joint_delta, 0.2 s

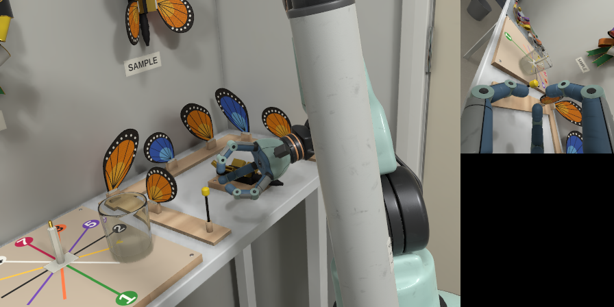R joints 62 27 130 69 93 -105, 303 -140 1032, 63 75 -20, 73 -49 48, 30, tips 0 -23 133, 20 11 132, -20 12 132. Torso joints 253. Base. Camera -161 582 1445, 48 -79 -38, -87 -48 -9

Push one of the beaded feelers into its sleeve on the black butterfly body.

R496524540548499492501t500500499i501500500m499500500 B500500500
